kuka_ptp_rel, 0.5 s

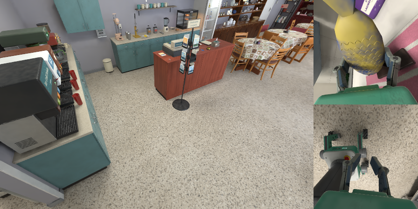R joints 80 9 23 117 -148 -43 -22, 221 -197 621, 0 0 -100, -26 -96 0, 28. L joints 103 -15 29 78 -141 -71 -88, 691 44 936, 95 22 -23, -4 -64 -77, 83. Torso joints 346. Base. Camera -1108 4726 2044, -65 33 -68, 46 89 -1

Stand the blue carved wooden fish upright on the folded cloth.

R: PTP_REL {A1 0.03, A2 0.01, A3 -0.02, A4 -0.03, A5 0.03, A6 0.07, A7 -0.03}
L: PTP_REL {A1 -0.31, A2 -0.14, A3 -0.17, A4 -0.43, A5 0.02, A6 0.13, A7 -0.11}
L: GRIP(112.9)
